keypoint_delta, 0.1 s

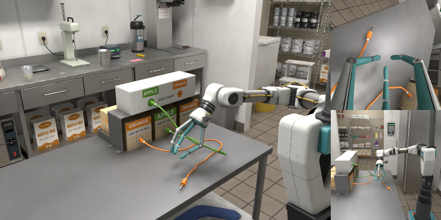R 38 593 1018, -58 71 -39, -78 -34 53, 37, tips 0 -25 199, 21 12 199, -22 13 199. Camera 667, 0 37 93, 100 1 0

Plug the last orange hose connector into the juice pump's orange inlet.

R506503497523494479520496456t500500500i500500500m500500500
